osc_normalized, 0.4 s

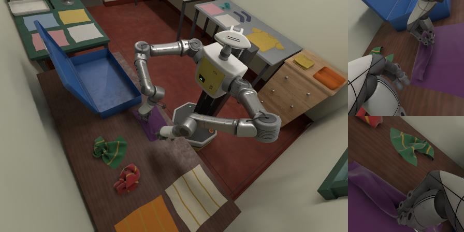R 626 -24 817, -9 0 -100, 100 0 -9, 0, tips 17 43 135, 26 53 136, 7 53 136, -11 45 61. L 610 192 893, -6 6 -100, -64 76 8, 59, tips 12 -13 134, 26 -88 135, 7 -89 135, -11 -43 71. Base. Camera 905 474 1776, -40 -36 -84, -81 58 14

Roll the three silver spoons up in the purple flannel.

[0.012, 0.004, 0.064, -0.001, -0.012, 0.000, 1.00, 0.000, 0.000, 0.000, 0.000, 0.000, 0.000, 0.000, 0.000, 0.000, -0.003, 0.007, -0.003, 0.000, 0.000, 0.000, 0.000, 0.000, 0.000, -0.15, 0.000, 0.000, 0.000, 0.000, 0.000, 0.000, 0.000, 0.000, 0.000, 0.000, 0.000, 0.000, 0.000, 0.000, 0.000]
